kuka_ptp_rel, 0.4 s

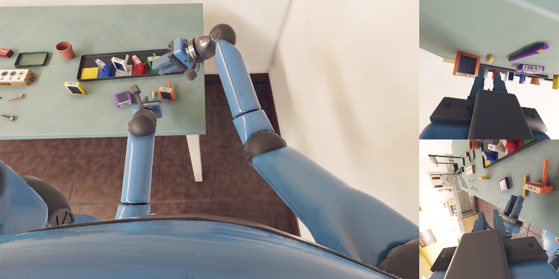R joints -27 43 68 54 -83 19, 582 242 216, -8 86 -50, 22 -48 -85, 20. L joints 7 -7 112 -11 -47 -168, 568 305 54, 82 24 -53, -28 96 0, 23. Torso joints 628. Camera 93 9 733, 45 7 -89, 15 -99 0

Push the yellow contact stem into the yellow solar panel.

R: PTP_REL {A1 0.04, A2 0.03, A3 -0.10, A4 0.04, A5 0.01, A6 -0.06}
L: PTP_REL {A1 0.20, A2 0.93, A3 -3.16, A4 -0.16, A5 2.21, A6 0.28}
